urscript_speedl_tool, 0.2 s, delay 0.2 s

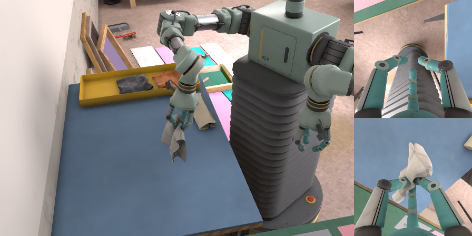R -31 790 953, -18 98 -3, 97 18 16, 3, tips 0 -13 146, 6 2 147, -8 2 148. L 362 770 810, 0 100 0, -91 0 -42, 27, tips 0 21 146, 18 -11 147, -19 -11 147. Base. Camera 961, -3 62 78, 100 5 0

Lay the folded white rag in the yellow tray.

speedl(in_tool([0.146, -0.090, 0.002, 0.03, -0.01, 0.00]), a=5) # right
rq_move(237) # right
set_thumb([0.000, 0.000, 0.000]) # right
set_index([0.000, 0.000, 0.000]) # right
set_middle([0.000, 0.000, 0.000]) # right
speedl(in_tool([0.000, 0.000, 0.000, 0.00, 0.00, 0.00]), a=5) # left
rq_move(207) # left
set_thumb([0.000, 0.000, 0.000]) # left
set_index([0.000, 0.000, 0.000]) # left
set_middle([0.000, 0.000, 0.000]) # left
set_base([0.000, 0.000, 0.00])
